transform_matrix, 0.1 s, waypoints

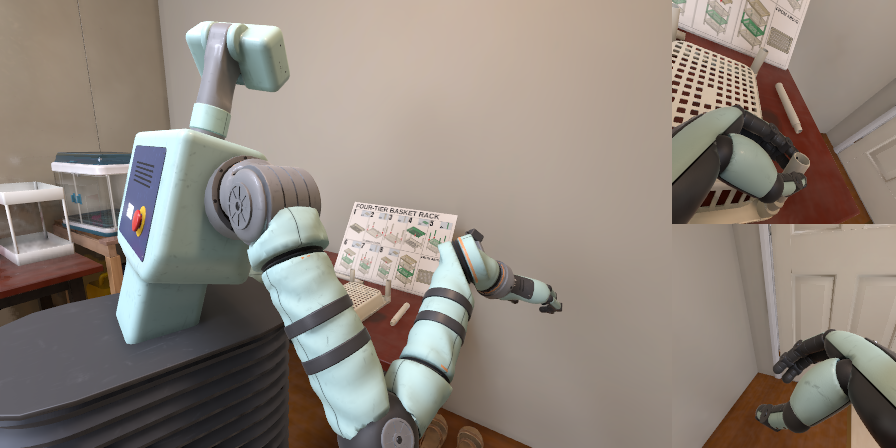R 530 -432 825, 72 19 -66, 30 -95 5, 34, tips 12 16 104, 20 62 105, 5 62 105. L 430 -26 682, 8 -96 -28, -94 -17 30, 12, tips 12 -24 104, 19 -49 106, 5 -49 106. Base. Camera -116 -624 1109, 63 74 -24, 77 -64 2
right matrix: 0.623 0.295 0.724 0.530 0.231 -0.954 0.190 -0.432 0.747 0.049 -0.663 0.825; gripper: 0.034; thumb: 0.012 0.016 0.104; index: 0.020 0.062 0.105; middle: 0.005 0.062 0.105
left matrix: 0.338 -0.938 0.081 0.430 -0.240 -0.170 -0.956 -0.026 0.910 0.304 -0.282 0.682; gripper: 0.012; thumb: 0.012 -0.024 0.104; index: 0.019 -0.049 0.106; middle: 0.005 -0.049 0.106
base: 0.000 0.000 0.000

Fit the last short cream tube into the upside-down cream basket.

right matrix: 0.623 0.295 0.724 0.531 0.231 -0.954 0.190 -0.431 0.747 0.049 -0.663 0.825; thumb: 0.013 0.016 0.104
left matrix: 0.339 -0.937 0.081 0.427 -0.240 -0.170 -0.956 -0.026 0.910 0.304 -0.283 0.682; gripper: 0.000; thumb: 0.012 -0.039 0.099; index: 0.018 -0.042 0.103; middle: 0.005 -0.041 0.102
